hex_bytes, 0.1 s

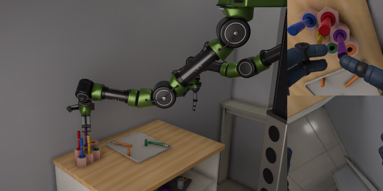R 274 630 1855, -23 95 22, -38 -30 88, 126, tips 0 -75 146, 12 73 147, -12 73 147. L -270 629 1419, -2 100 2, -21 -2 98, 15, tips 0 14 126, 12 -18 131, -12 -17 131. Base. Camera 781, 0 31 95, 100 -1 0

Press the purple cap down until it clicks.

7FC7FF7FE8008008000008008008008008008008008008007FC8017FD800800800C2C80081B812800800800800800800800800800
